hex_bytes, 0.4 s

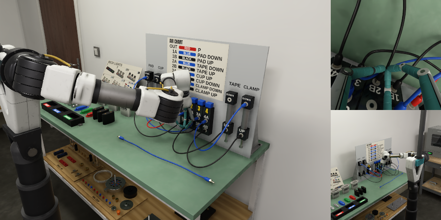R 112 584 1176, 10 97 23, -72 -9 69, 1, tips 0 -7 199, 7 5 198, 0 5 198. Base. Camera 668, 1 38 92, 100 -1 0

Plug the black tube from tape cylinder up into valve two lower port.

8767F97FB800800800969800800800800800800800800800800800800
